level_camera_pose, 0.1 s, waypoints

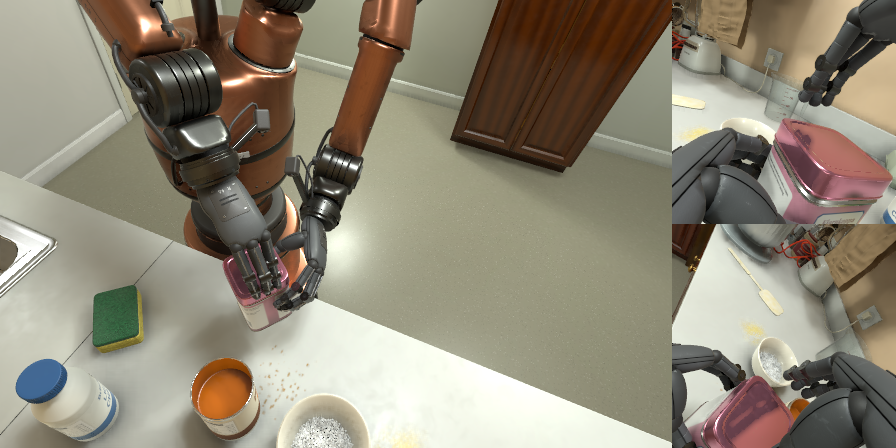R -78 418 297, 3 100 4, 53 2 -85, 81, tips 13 -10 103, 18 89 104, 3 90 105, -11 90 102. L -66 491 303, -79 35 -50, -53 0 85, 64, tips 12 -2 105, 18 -78 106, 3 -78 105, -11 -77 102. Camera 620, 5 76 65, 100 -6 0
R480604324503600504553502415081t500500500i500500500m500500500r500500500 L483623326421535450447500585064t500500500i500500500m500500500r500500500

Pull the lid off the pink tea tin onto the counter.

R480608324504600504554502416081 L484623326421535450447500585049t502456491i499525498m500513499r500506500
